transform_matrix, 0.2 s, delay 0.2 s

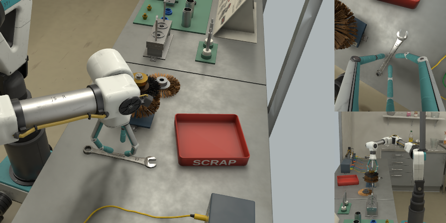R 489 -166 53, -2 18 -98, 13 -98 -18, 37, tips 0 -25 200, 22 12 200, -21 12 199. Base. Camera 764 -742 767, -19 72 -67, 95 32 7
matrix: 0.991 0.133 -0.021 0.489 0.135 -0.975 0.176 -0.166 0.003 -0.177 -0.984 0.053; gripper: 0.037; thumb: 0.000 -0.025 0.200; index: 0.022 0.012 0.200; middle: -0.021 0.012 0.199
base: 0.000 0.000 0.000

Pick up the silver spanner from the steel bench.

matrix: 0.991 0.133 -0.022 0.487 0.135 -0.975 0.176 -0.166 0.002 -0.177 -0.984 0.016; gripper: 0.038; thumb: 0.000 -0.026 0.200; middle: -0.022 0.012 0.200
